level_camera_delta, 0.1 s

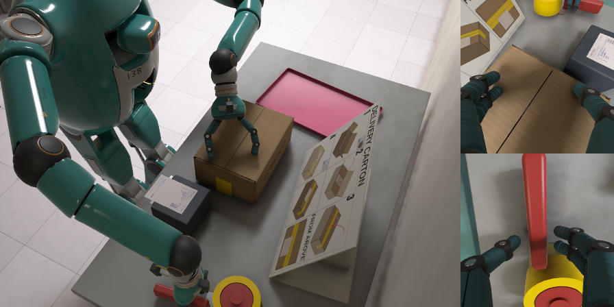R -88 958 352, 0 100 1, 30 -1 95, 45, tips 0 -31 145, 12 30 146, -12 31 146. L 5 870 718, 11 70 -70, -99 7 -8, 99, tips 0 59 146, 12 -58 147, -12 -56 147. Base. Camera 993, 0 77 63, 100 0 0

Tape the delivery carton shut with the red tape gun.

R501501499500500500493t500504500i500496500m500495500 L504512499502499499498t500499501i500500499m500500501 B500500500
